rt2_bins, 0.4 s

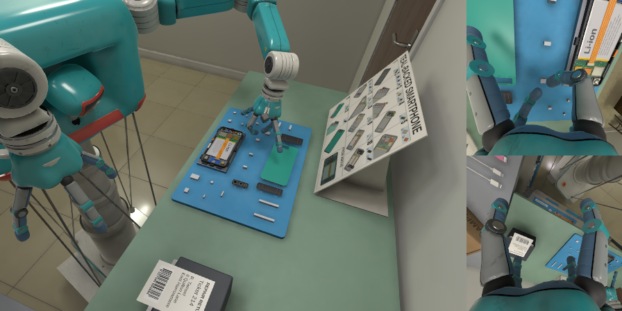R 356 -150 223, 0 0 -100, 0 100 0, 126, tips 0 -73 123, 72 0 123, 0 72 123, -72 0 123. L 407 361 55, -7 -15 -99, -38 -91 16, 14, tips 0 13 111, 96 0 109, 0 -14 111, -96 0 109. Camera 692 -221 592, -38 60 -70, 81 59 6

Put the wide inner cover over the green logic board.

0 128 128 128 128 128 128 0 128 128 128 128 128 128 128 128 128 128 128 128 151 154 125 139 122 183 226 128 128 128 128 128 128 128 128 128 128 128 128
